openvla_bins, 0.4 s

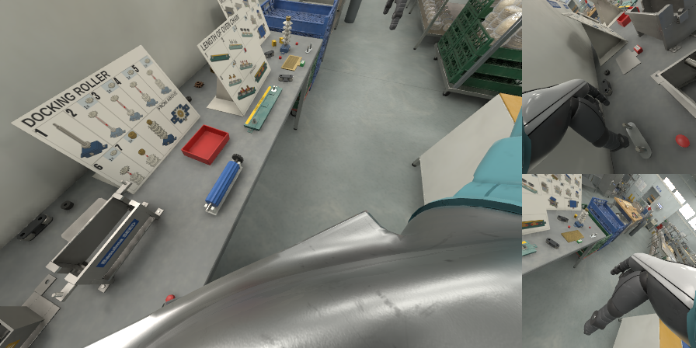R 360 -439 485, 0 53 85, 22 -83 52, 72, tips 15 -12 123, 16 106 124, 6 44 74. L -709 268 368, 0 53 85, -22 83 -51, 49, tips 16 -3 124, 15 -90 126, 6 -44 74. Base. Camera 539, 0 -53 -85

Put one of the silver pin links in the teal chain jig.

128 128 128 128 128 128 190 128 128 128 128 128 128 128 128 128 127 129 130 129 129 130 130 128 128 128 128 128 128 128 128 128 128 128 128
